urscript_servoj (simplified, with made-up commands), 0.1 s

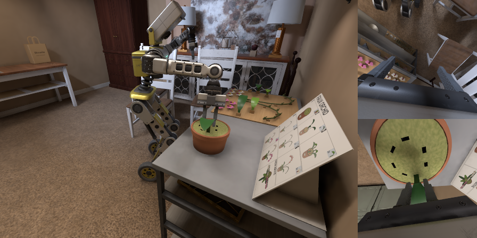R joints 116 77 -121 68 -103 86 -89, 395 -656 903, -5 -34 -94, 98 -19 1, 30. L joints 126 75 -89 130 -66 106 -122, 302 280 1045, 14 0 -99, 0 100 0, 110. Torso joints 331. Base. Camera 328 -1279 1244, -9 88 -46, 100 10 0
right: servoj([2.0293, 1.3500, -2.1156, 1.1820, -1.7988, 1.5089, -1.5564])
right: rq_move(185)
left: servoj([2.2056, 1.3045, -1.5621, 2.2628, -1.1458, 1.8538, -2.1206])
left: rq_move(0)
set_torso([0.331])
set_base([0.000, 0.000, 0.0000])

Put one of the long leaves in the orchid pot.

right: servoj([2.0208, 1.3505, -2.1181, 1.1829, -1.7968, 1.4982, -1.5527])
right: rq_move(255)
